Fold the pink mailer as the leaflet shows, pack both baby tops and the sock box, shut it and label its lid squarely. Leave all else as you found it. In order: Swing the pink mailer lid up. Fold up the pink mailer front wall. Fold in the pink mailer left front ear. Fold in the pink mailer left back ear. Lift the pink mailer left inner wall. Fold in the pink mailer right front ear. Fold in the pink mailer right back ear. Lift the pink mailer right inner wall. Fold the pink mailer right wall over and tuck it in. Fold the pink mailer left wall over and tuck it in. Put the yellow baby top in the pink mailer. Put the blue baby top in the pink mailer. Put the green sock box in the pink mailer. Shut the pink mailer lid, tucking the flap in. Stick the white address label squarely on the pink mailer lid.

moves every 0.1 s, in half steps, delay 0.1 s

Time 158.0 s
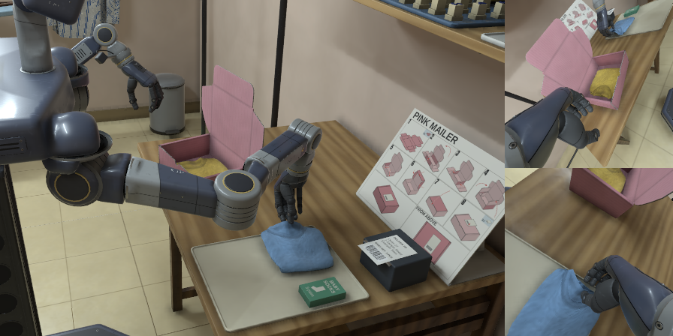C529 R532695527515589457470546584018t514533623i521566625m504566624r487564621l473565609e497641462 L424663624500600500402500519035t515478624i521429625m504428625r488428622l472426609e338656617

R500496497t502519493i500488496m500494498r500497499l500499500
R501478496t502521493i500486496m500493498l500498500
R503460491t503522492r500499500e501474496
R504452490t503523491m501493498r500499500
R504450487503498500500t503525490i499486496m501492498l500499500
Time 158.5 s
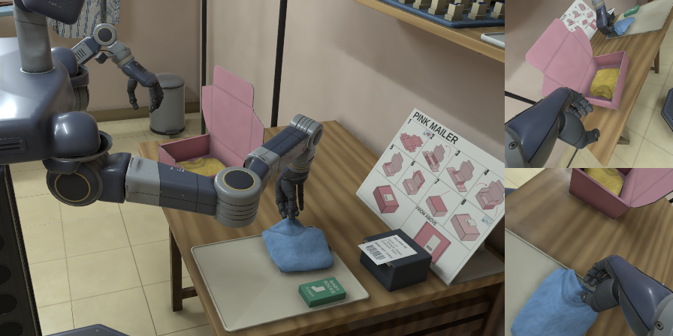C529 R532690527515589457470546584016t515533624i522564625m504565625r487562621l473563609e498638462 L424663624500600500402500519035t515478624i521429625m504428625r488428622l472426609e338656617

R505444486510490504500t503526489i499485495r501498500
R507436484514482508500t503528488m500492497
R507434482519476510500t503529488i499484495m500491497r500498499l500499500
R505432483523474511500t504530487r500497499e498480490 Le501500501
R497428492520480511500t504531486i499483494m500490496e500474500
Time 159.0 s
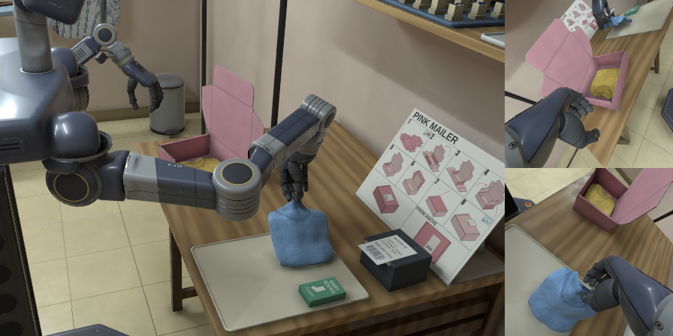C529 R534675524515594468458535583016t515534624i522564625m504564625r488562621l473562609e498633459 L424663624500600500402500519035t515478624i521429625m504428625r488428622l472426609e338656617

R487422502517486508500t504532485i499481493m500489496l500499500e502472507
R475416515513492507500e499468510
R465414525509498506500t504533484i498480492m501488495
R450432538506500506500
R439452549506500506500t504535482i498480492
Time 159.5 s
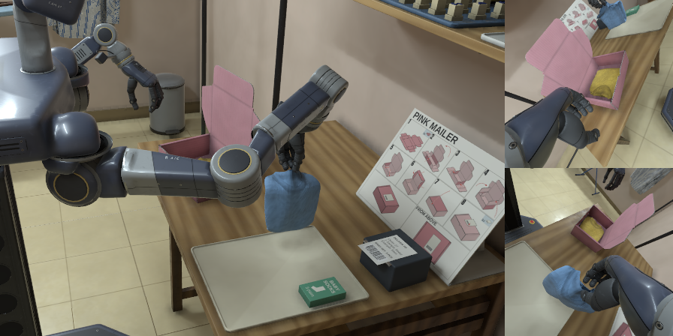C529 R531655525511598484446520582014t515535624i522563625m503564625r488560621l473560609e497625459 L424663624500600500402500519035t515478624i521429625m504428625r488428622l472426609e338656617

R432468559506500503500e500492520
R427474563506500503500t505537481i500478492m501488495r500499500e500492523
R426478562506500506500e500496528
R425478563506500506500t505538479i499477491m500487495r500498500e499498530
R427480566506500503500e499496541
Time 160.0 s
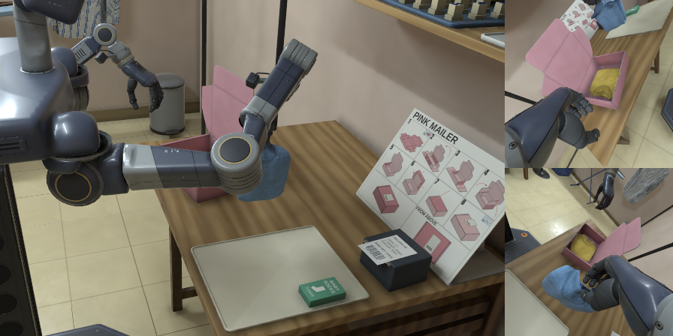C529 R511644543507599489445513582013t515535624i523563625m505563625r488560621l473560609e497622465 L424663624500600500402500519035t515478624i521429625m504428625r488428622l472426609e338656617

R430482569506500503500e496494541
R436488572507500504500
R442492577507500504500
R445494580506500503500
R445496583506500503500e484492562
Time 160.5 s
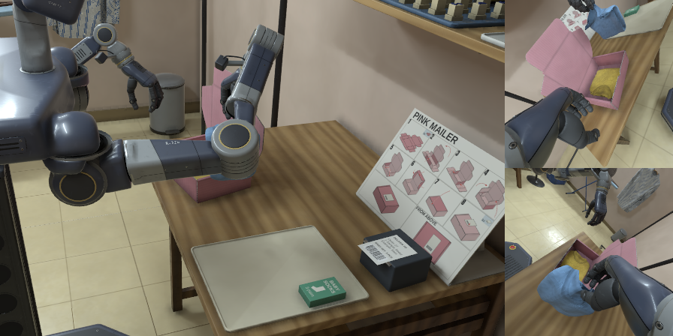C529 R494640561504600494444507583013t515535624i521563625m503563625r488559621l473560609e496621479 L424663624500600500402500519035t515478624i521429625m504428625r488428622l472426609e338656617

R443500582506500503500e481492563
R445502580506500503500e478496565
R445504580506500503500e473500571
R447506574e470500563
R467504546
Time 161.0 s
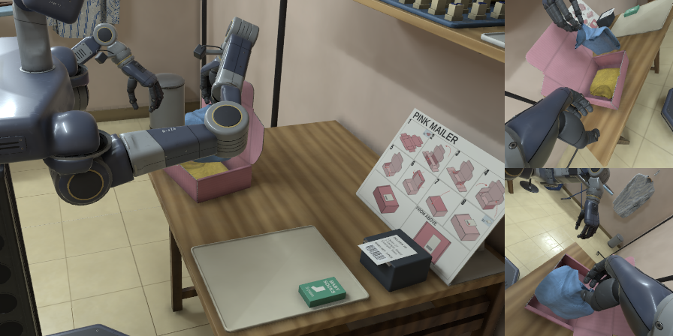C529 R477640587500600499444501583013t516535624i521563625m503563625r488559621l473560609e490620497 L424663624500600500402500519035t515478624i521429625m504428625r488428622l472426609e338656617

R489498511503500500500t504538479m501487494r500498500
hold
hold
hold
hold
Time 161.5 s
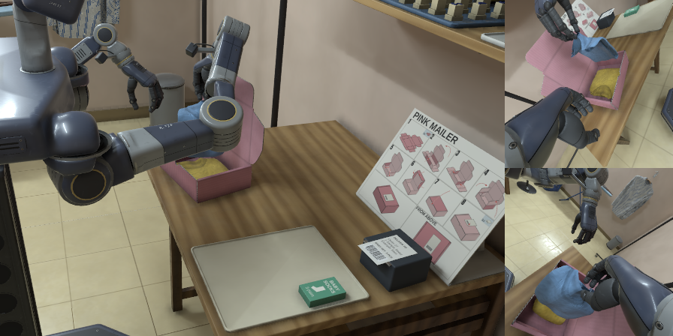C529 R473641592500600500444500583013t515535624i520563625m503563625r488558621l473560609e488620502 L424663624500600500402500519035t515478624i521429625m504428625r488428622l472426609e338656617

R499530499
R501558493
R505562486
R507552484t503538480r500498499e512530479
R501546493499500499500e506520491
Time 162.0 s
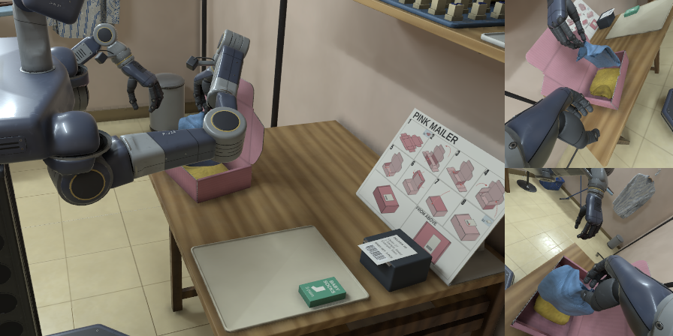C529 R473651592500600500444500583013t515535624i520563625m503563625r487558621l473560609e490626500 L424663624500600500402500519035t515478624i521429625m504428625r488428622l472426609e338656617

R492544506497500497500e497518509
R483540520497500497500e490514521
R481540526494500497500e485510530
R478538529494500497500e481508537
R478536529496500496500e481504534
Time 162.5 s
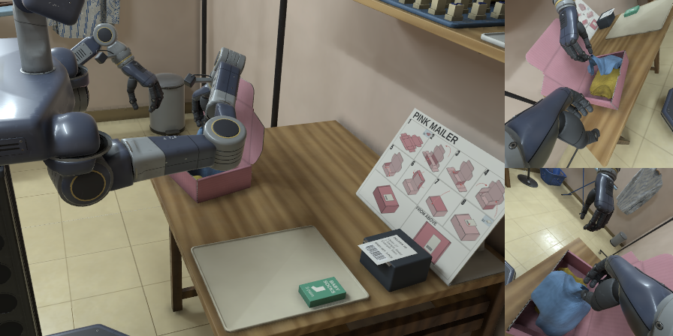C529 R472662594502600497444503583012t515535624i520563625m503563625r487558621l473560609e489630502 L424663624500600500402500519035t515478624i521429625m504428625r488428622l472426609e338656618

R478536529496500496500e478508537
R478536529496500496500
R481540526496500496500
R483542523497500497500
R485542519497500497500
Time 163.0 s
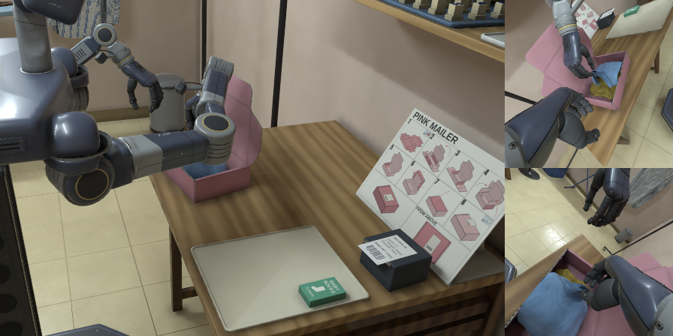C529 R466674603505599492444510583012t515535624i520563625m503563625r487558621l473560609e483633512 L424663624500600500402500519035t515478624i521429625m504428625r488428622l472426609e338656618

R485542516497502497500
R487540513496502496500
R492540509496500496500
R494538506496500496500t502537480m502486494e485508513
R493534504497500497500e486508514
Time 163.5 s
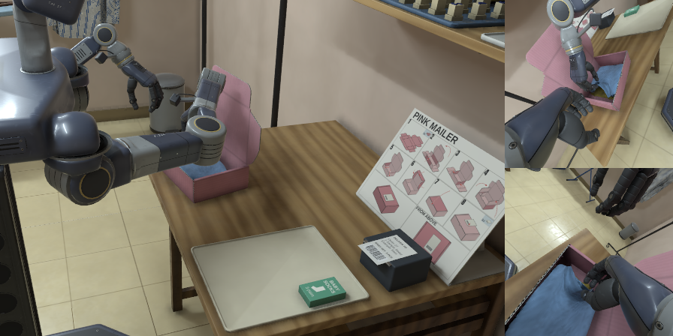C529 R462686608508599487445515582012t515535624i520563625m503563625r487558621l473560609e478638517 L424663624500600500402500519035t515478624i521429625m504428625r488428622l472426609e338656618

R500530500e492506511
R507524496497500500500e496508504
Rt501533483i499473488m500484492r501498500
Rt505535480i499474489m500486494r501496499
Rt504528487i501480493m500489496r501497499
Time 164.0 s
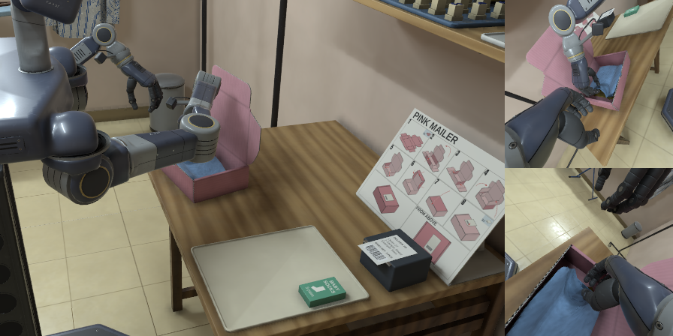C529 R460689609510598486444517581013t515538622i519566626m504565626r487560621l473560609e475637520 L423663624500600500402500519035t515478624i521429625m504428625r488428622l472426609e338656618

Rt501509497i504491498m501496499r500499500
Rt500498500i502500500m501500500r500501500l500501500
Rt499497501i501500500m501501500r500502500l500503500
Rt499496500i500501499m501502499r500503500l500504500
Rt499494501i500501499m501503499r500504500l500505500
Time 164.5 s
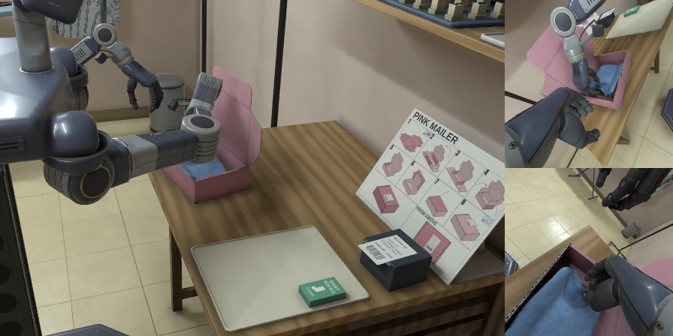C529 R461690609510598486445518582016t516538622i520571627m504568626r487562621l473561609e475638520 L424663624500600500402500519035t515478624i521429625m504428625r488428622l472426609e338656618

Rt499481502i500507499m500510499r500512500l500511500
Rt499475502i501516499m500518500r500518501l499518501
Rt500472501i501522499m500527499r500524501l498524499
Ri501516499m500525498r500518500l500519498
Rt500490500i500506500m500521497
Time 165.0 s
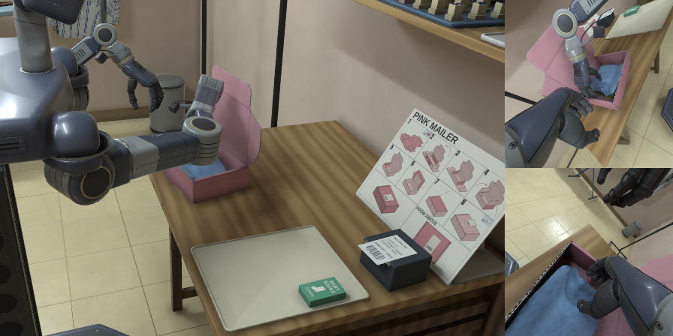C529 R462691608510598485445517582060t515512624i521587626m504586625r487582622l471583610e476638519 L424663624500600500402500519035t515478624i521429625m504428625r488428622l472426609e338656618

Ri500499500
Rm500505499
Rm500497501
R500496497503500500500m500495502
R501486496509500506500m500492502
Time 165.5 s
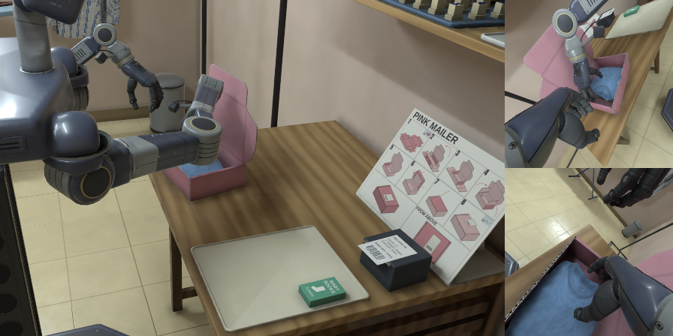C529 R462691609509598485445517582082t515502624i521592625m504605623r487592622l472593608e476638519 L424663624500600500402500519035t515478624i521429625m504428625r488428622l472426609e338656617

R504472490516500510500m500490501
R507460484517500511500
R511454480516500510500
R512446476510500507500
R515440467504500504500
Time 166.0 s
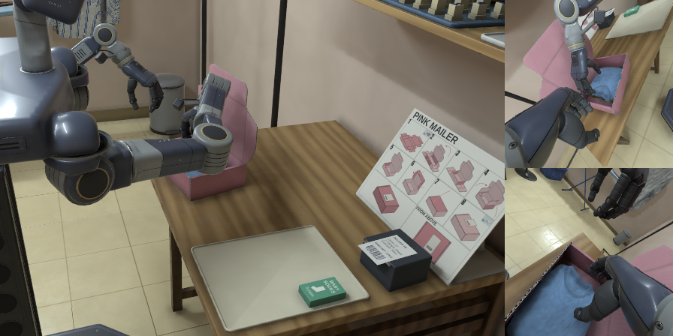C529 R463683607502600498444503583076t515502624i521592625m504593625r487592622l472593608e483640511 L424663624500600500402500519035t515478624i521429625m504428625r488428622l472426609e338656618

R526436450e529474453
R537440430e534476441
R548462416e536488429
R555484409e533506420
R557492407e527514418
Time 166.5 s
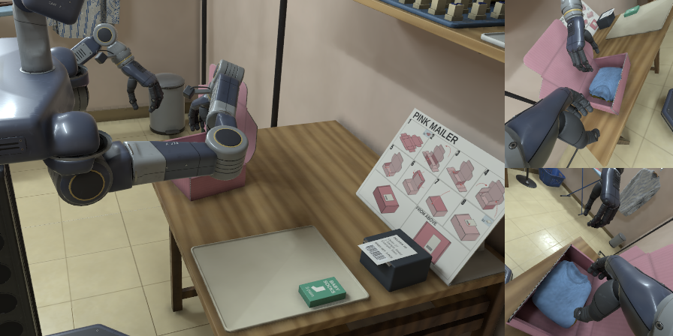C529 R472668592500600500444500583076t515502624i521592625m504593625r487592622l472593608e492635497 L424663624500600500402500519035t515478624i521429625m504428625r488428622l472426609e338656618

R555494409e521508420
R555494409e516508421
R557494407e510512423
R557494407e506508425
R557496407e500510425
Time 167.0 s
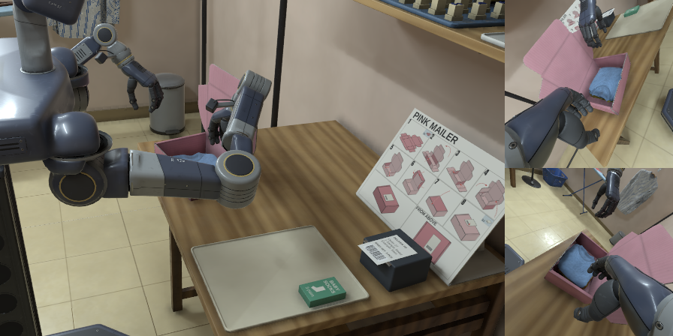C529 R489667567500600500444500583076t515502624i521592625m504593625r487592622l472593608e497638474 L424663624500600500402500519035t515478624i521429625m504428625r488428622l472426609e338656617

R557500407500500500500e497508431
R558504409
R558504409
R558504409e489508445
R558506409500504500500e488506446
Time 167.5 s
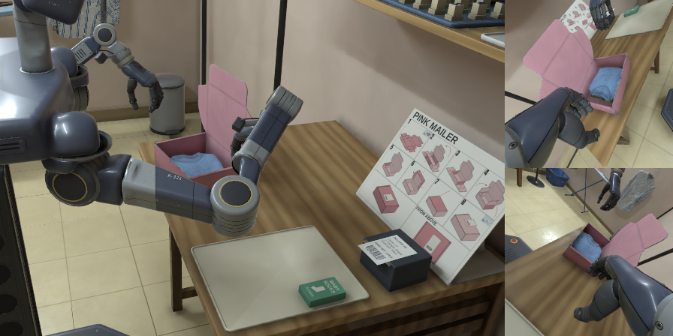C529 R503667544500600501444500583076t515502624i521592625m504593625r487592622l472593608e497641454 L424663624500600500402500519035t515478624i521429625m504428625r488428622l472426609e338656617

R558510409501508501500e485508446
R557510407503508503500e484508451
R557510407503510503500e484506456
R558510409501510501500e484504462
R558512409501510501500e485504469
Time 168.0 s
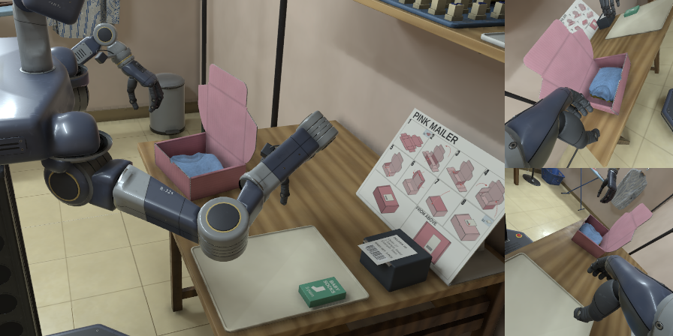C529 R522669517499600503450497587076t515502624i521592625m504593625r487592622l472593608e492643439 L424663624500600500402500519035t515478624i521429625m504428625r488428622l472426609e338656617

R558510409503510500500e488500475
R557510410503510500500e493490479
R555512409501508501500
R557510407503508503500
R558510409504510501500
